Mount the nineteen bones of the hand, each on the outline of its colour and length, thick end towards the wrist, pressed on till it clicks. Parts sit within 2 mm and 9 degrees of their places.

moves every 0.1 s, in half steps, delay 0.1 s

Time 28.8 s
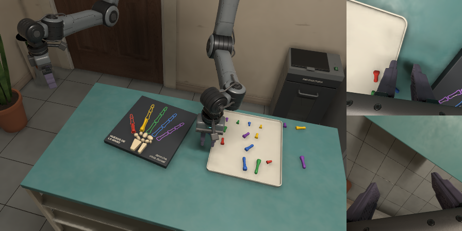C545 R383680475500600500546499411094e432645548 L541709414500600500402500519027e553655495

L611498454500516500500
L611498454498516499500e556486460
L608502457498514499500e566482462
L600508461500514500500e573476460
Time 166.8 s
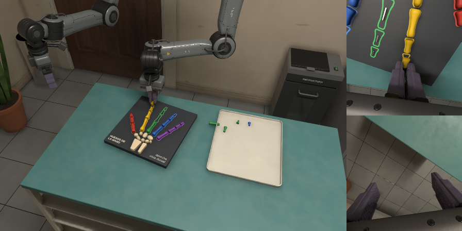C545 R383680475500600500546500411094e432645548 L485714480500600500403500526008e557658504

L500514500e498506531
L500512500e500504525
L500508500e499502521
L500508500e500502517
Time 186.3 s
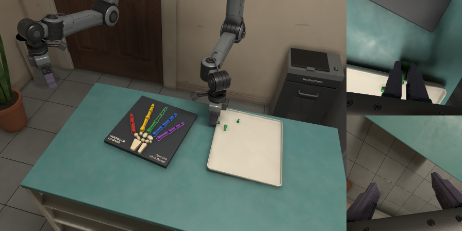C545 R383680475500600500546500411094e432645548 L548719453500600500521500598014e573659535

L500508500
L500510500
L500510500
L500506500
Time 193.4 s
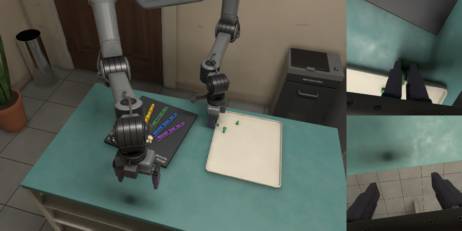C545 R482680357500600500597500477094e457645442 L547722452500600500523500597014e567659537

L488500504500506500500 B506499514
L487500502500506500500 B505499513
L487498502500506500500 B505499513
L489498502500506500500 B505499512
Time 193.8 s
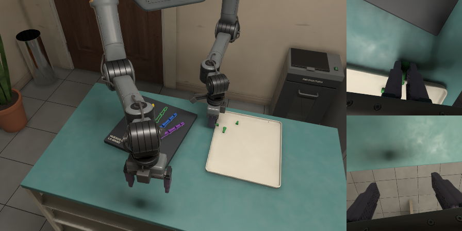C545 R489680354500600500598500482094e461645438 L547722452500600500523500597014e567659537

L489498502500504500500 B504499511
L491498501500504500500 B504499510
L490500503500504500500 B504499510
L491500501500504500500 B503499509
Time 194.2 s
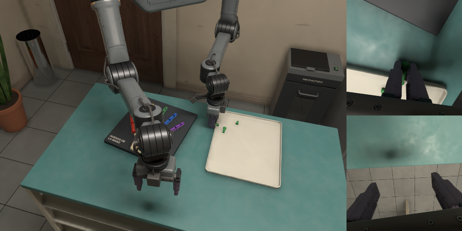C545 R495680352500600500599500485094e464645434 L547722452500600500523500597014e567659537

L493498502 B503499507
L493498502500502500500 B503499506
L494500500500502500500 B502500506
L496500499500502500500 B502500505
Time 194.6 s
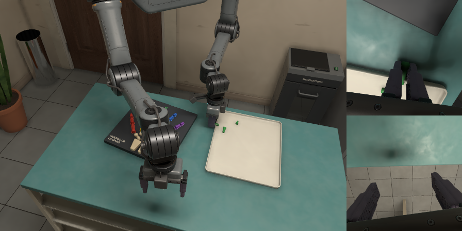C545 R499680350500600500599500487094e466645432 L547722452500600500523500597014e567659537

L497498501500502500500 B502500504
B501500503
L498498499
B500500501
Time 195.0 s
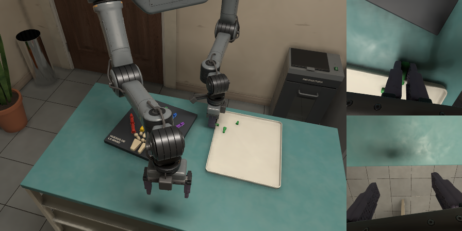C545 R502680349500600500599500489094e468645431 L547722451500600500523500597014e567659537

hold
hold
hold
R500510500500500500460
R501522503500500500460
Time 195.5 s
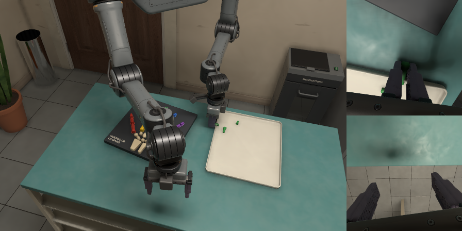C545 R502680349500600500599500489094e468645431 L547722452500600500523500597014e567659537

R509540511500500500460
R517554523
R531568545500500500460
R543576564500496500460
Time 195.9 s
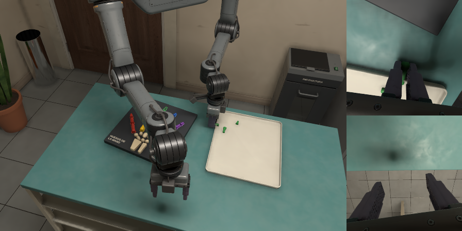C545 R504688352500600500599500489068e468647434 L547722452500600500523500597014e567659537

R555576580500484500460
R562572589500470500460
R565560594500452500500
R563546594500440500500
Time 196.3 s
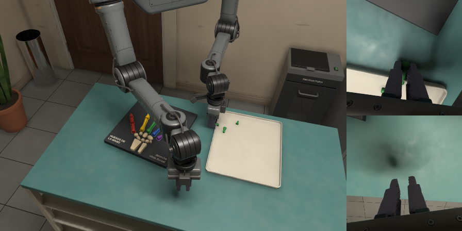C545 R515705369500600500600500501011e469653446 L547722452500600500523500597014e567659537

R563526594501434498500
R563510592501432498500
R565504593500432500500
R565502594500434500500
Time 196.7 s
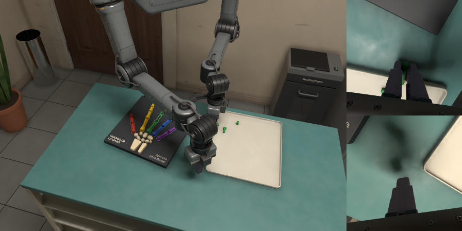C545 R529712390500600500587500549000e468656457 L547722452500600500523500597014e567659537

R561502591501434498500
R556504583502434501500
R547512567502438501500
R535520550501446498500
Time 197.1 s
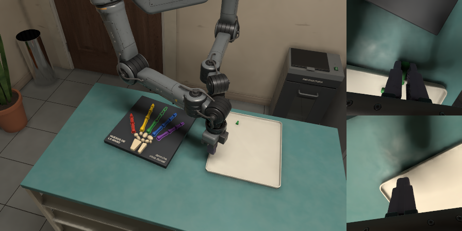C545 R543713410500600500551500586000e470657463 L547722452500600500523500597014e567659537

R521526531501464498500
R508528513500480500500
R503522503
R500516500
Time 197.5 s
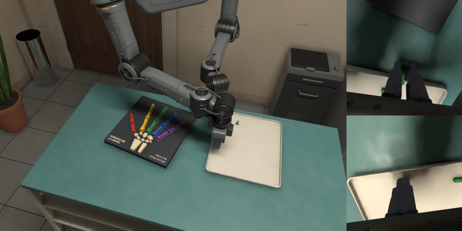C545 R548718418500600500524500597000e471657463 L547722452500600500523500597014e567659537

R500514500
R501514498
R501512498
R500512500
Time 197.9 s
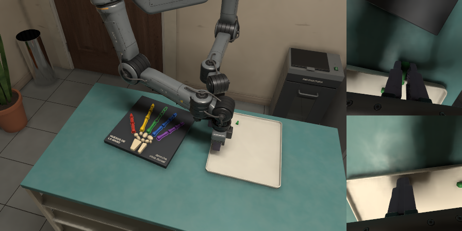C545 R548721418500600500523500597000e471657463 L547722452500600500523500597014e567659537

R499512502
R497512501
R495514502
R494516504
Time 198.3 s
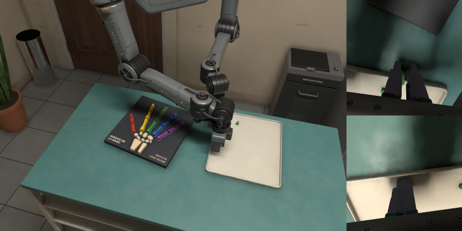C545 R548723418500600500523500597000e470657462 L547722452500600500523500597014e567659537

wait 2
R492520504
R492522506 L500492500
R490526505 L500490500
R489528507 L498488499
R489530507 L499486497
L499484497
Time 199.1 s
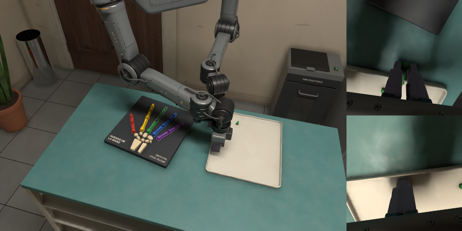C545 R548723418500600500523500597000e470657462 L547722452500600500523500597014e567659537

L499482497
L499480497
hold
L499482496
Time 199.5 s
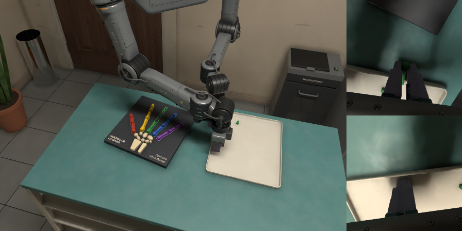C545 R548723418500600500523500597000e470657462 L547722452501600500523500597014e568659536

hold
hold
hold
hold
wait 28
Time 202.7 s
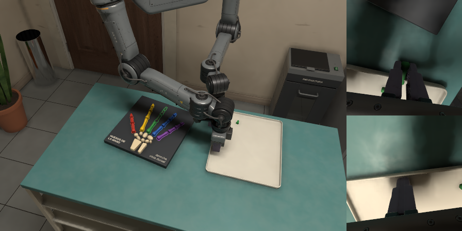C545 R548722418500600500523500597000e470657463 L547721452501600500522499597014e568659536

hold
hold
R489536507
L499484496
R487538506
hold
R487540508
L499482496
R487542508
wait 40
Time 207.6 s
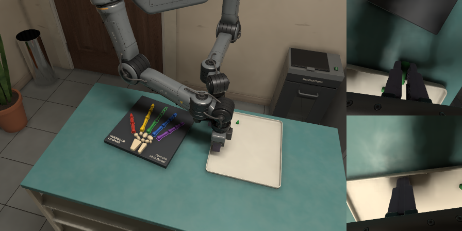C545 R548722418500600500523500597000e470657463 L547721452501600500522499597014e568659536

hold
hold
hold
hold
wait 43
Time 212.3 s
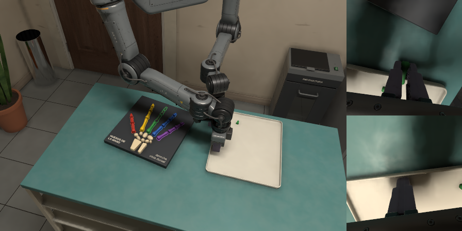C545 R548723418500600500523500597000e470657463 L547721451501600500523499597014e568659536

hold
hold
hold
hold
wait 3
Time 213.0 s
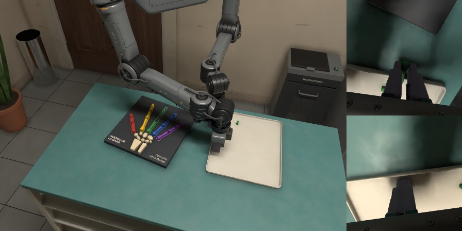C545 R548723418500600500523500597000e470657462 L547721452501600500523499597014e568659536

hold
hold
hold
hold
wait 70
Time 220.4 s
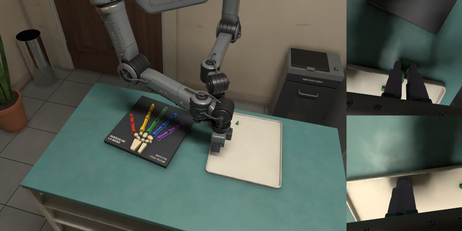C545 R548723418500600500523500597000e470657462 L547721452501600500523499597014e568659536

hold
hold
hold
hold
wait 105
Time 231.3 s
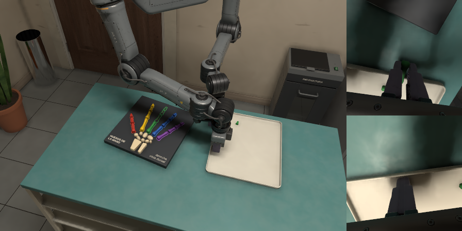C545 R548723418500600500523500597000e470657462 L547721451501600500523499597014e568659536

L501484498
hold
L499486497
hold
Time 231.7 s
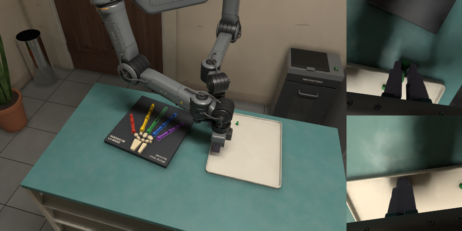C545 R548723418500600499523500597000e470657462 L547720451501600500523500597014e568659536

hold
hold
hold
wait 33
L499488497
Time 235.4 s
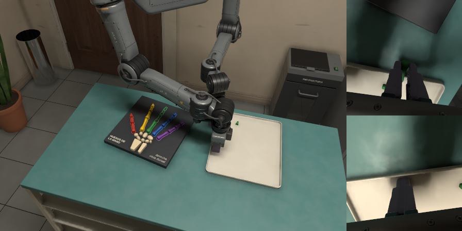C545 R548723418500600499523500597000e470657462 L547720451501600500523499597014e569659536

hold
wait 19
L499488497
hold
hold
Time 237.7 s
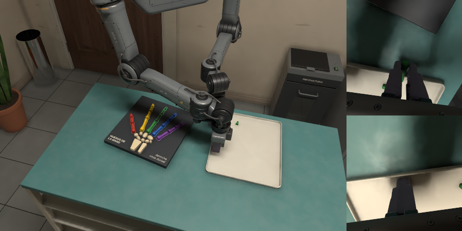C545 R548723418500600499523500597000e470657462 L547720451501600500523499597014e569659536

hold
hold
hold
hold
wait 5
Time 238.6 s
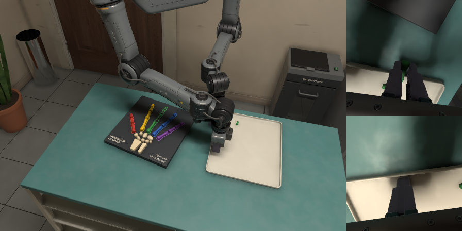C545 R548723418500600499523500597000e470657462 L547720451501600500523499597014e569659536

hold
hold
hold
hold
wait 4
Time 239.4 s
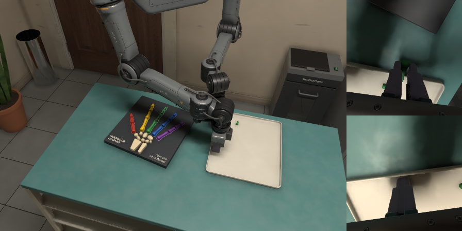C545 R548723418500600499523501597000e470657462 L547720451501600500523499597014e569659536

hold
hold
hold
L499488497
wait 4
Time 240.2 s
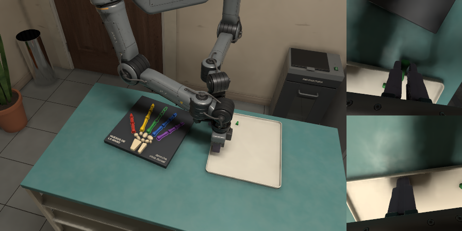C545 R548723417500600499523501597000e470657462 L547719451501600500523499597014e569659536

hold
L499490497
hold
hold
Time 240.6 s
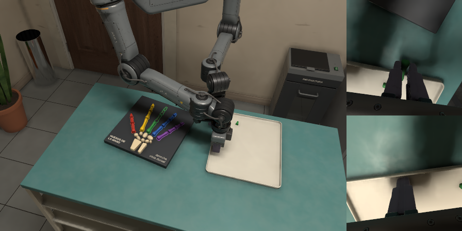C545 R548723417500600499523501597000e470657462 L547719451501600500523499597014e569659536

hold
hold
hold
hold
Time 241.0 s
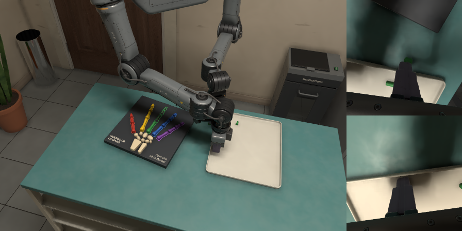C545 R548723417500600500523500597000e470657462 L547718450500600499523501597000e569659536

R498502506500500500500 L499500504
L499500504
hold
hold
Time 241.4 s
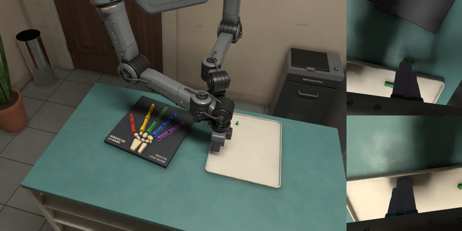C545 R548723418500600500523500597000e470657462 L547718451500600500522500597000e569660535

hold
R499502497 L500502500500500500524
hold
hold
hold
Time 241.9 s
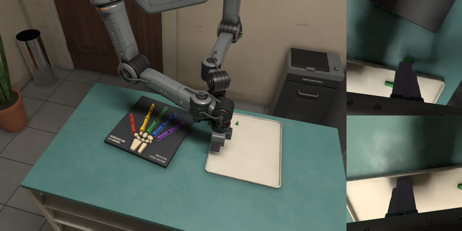C545 R548723418500600500523500597000e470657462 L547718451500600500522500597006e569659535

hold
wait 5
L498500499
hold
hold
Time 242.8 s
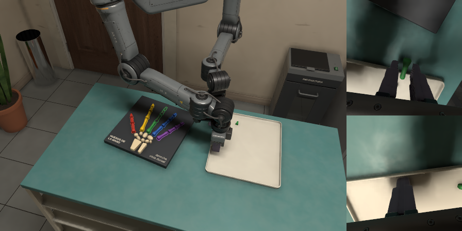C545 R548723418500600500523500597000e470657462 L547718451500600500522500597024e569659535

L497504503500506500500
L494508504500510500500
L494512504500508500500
L497516503500506500500
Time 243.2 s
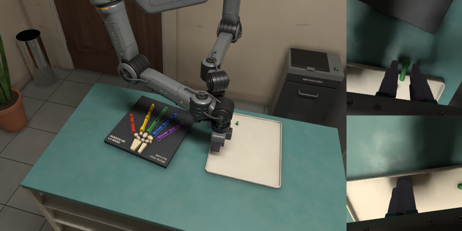C545 R548723418500600500523500597000e470657462 L546718451500600500526500597024e569659536

L499518502
L500518500
L500514500
L500510500
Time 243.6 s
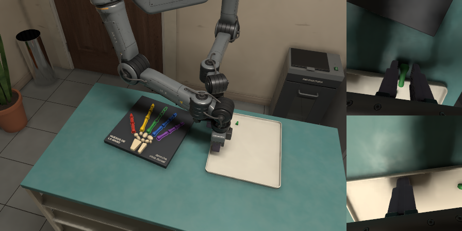C545 R548723418500600500523500597000e470657462 L546722452500600500529500596024e567659537

L500506500
hold
hold
L501500498500500500476
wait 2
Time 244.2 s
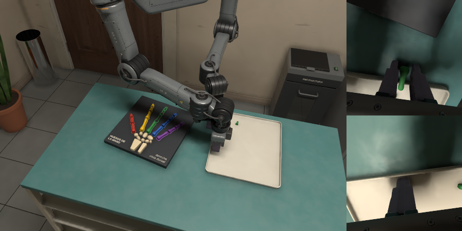C545 R548723418500600500523500597000e470657462 L546724452500600500529500596024e565660537

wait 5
R498508499
R496514501
R492522504 L498498499
R490528505 L498496499
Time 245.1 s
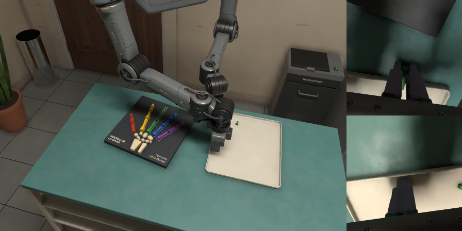C545 R548723418500600500523500597000e470657462 L546724452500600500529500596014e565659537

R487534506 L498494499
R487538506 L499490497
L499488497
L499486497
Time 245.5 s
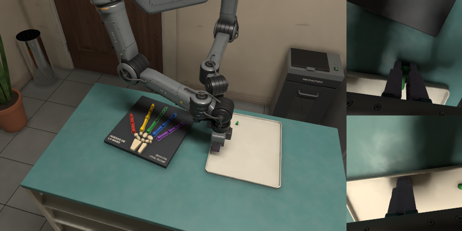C545 R548723418500600499523501597000e470657462 L546723452500600500529500596014e566659537

L499486496
L498484495
hold
L498484495
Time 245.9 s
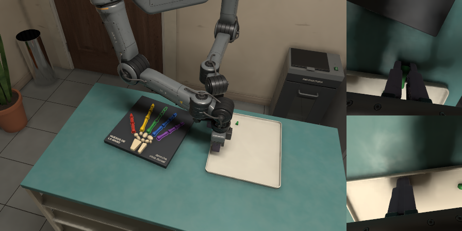C545 R548723418500600499523500597000e470657462 L546723452500600501529499596014e566660536

hold
hold
hold
hold
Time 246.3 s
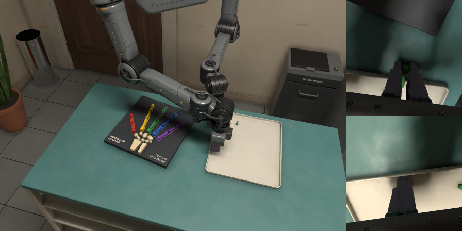C545 R548723418500600499523501597000e470657462 L546722451500600500529499596014e567660536

hold
hold
hold
hold
hold
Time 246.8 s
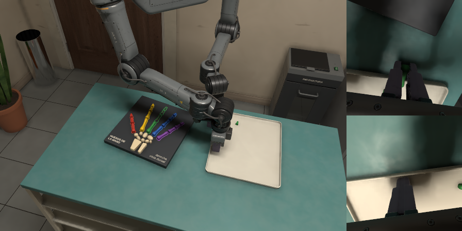C545 R548723418500600499523501597000e470657462 L546722451501600500528499596014e567660536

hold
hold
hold
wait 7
R487540508
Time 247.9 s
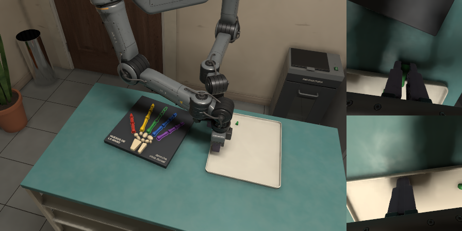C545 R548723418500600499523501597000e470657462 L546722451500600500528499596014e567660536

L497490497
hold
hold
hold
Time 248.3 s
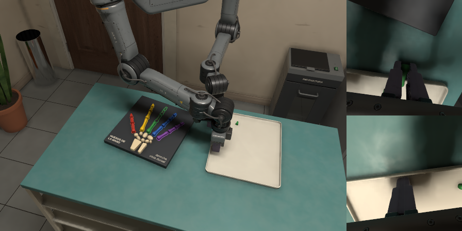C545 R548723418500600499523501597000e470657462 L546722451500600500528499596014e567660536

hold
hold
hold
hold
hold
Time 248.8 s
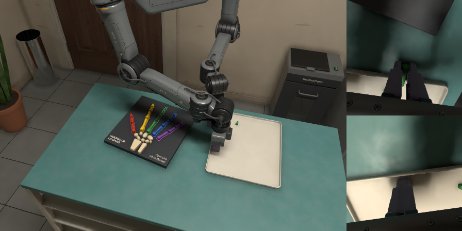C545 R548723418500600499523501597000e470657462 L546722451500600500528500596014e567660536

hold
hold
hold
hold
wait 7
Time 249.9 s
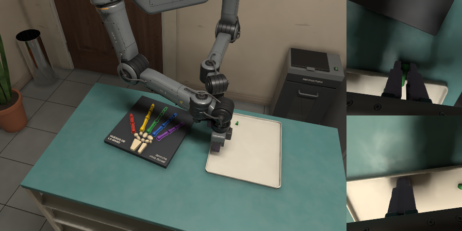C545 R548723418500600499523501597000e470657462 L546722451500600500528500596014e567660536

hold
L497492497
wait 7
L497492497
hold
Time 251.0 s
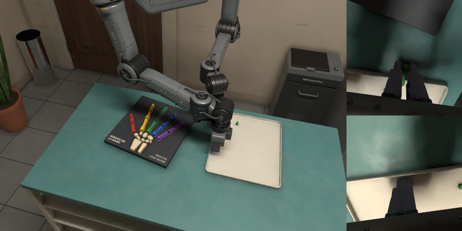C545 R548723418500600499523501597000e470657462 L546722451500600500528499596014e567660536

hold
L497490497
hold
L495490496
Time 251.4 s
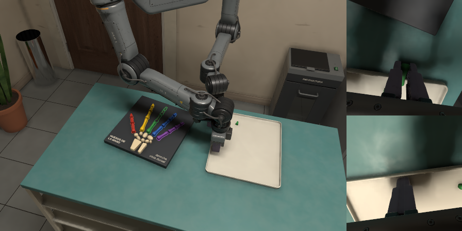C545 R548723418500600499523501597000e470657462 L546721451500600500529499596014e567660536

hold
hold
hold
hold
